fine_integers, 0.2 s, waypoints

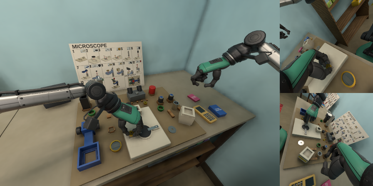R 503 -404 182, 0 0 -100, 46 89 0, 10, tips 18 30 106, 18 65 108, 6 44 74, -10 40 66, -21 39 59. L 422 -65 58, 1 -1 -100, 25 97 -1, 10, tips 21 -36 123, 24 -62 125, 5 -60 124, -10 -43 56, -22 -41 51. Base. Head -14 26. Camera 183 -23 440, 76 -22 -61, -24 -97 5
50345,-40365,18217,-7349,-30517,31,975,1776,2951,10649,1754,6498,10787,644,4355,7377,-982,4029,6600,-2142,3862,5908,42197,-6451,5794,3875,31072,-144,1043,2110,-3583,12325,2436,-6241,12476,506,-6010,12445,-1049,-4266,5592,-2177,-4149,5111,0,0,0,-2498,4521

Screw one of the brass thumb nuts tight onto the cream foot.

50303,-40361,18236,-7349,-30520,29,966,1777,2993,10703,1753,6492,10834,642,4350,7320,-985,4038,6585,-2086,3880,5837,42170,-6525,5761,3942,31068,-149,0,959,-5969,11228,2180,-4835,11963,561,-5049,11929,-1006,-4248,5582,-2104,-4060,5177,-2,14,1,-2486,4526
